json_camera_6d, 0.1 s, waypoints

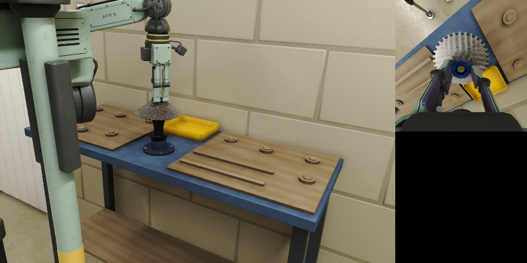R -117 -112 991, -3 94 35, -42 -33 85, 38. Base. Camera 424, 3 -94 -35
{"arm": {"position": [-0.117, -0.112, 0.991], "rotation": [-0.909, 0.115, -0.402, -0.416, -0.328, 0.848], "gripper": 0.038}, "base": [0.000, 0.000, 0.000]}

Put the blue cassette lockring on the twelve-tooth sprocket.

{"arm": {"position": [-0.117, -0.112, 0.990], "rotation": [-0.965, 0.059, -0.255, -0.259, -0.344, 0.902], "gripper": 0.031}, "base": [0.000, 0.000, 0.000]}
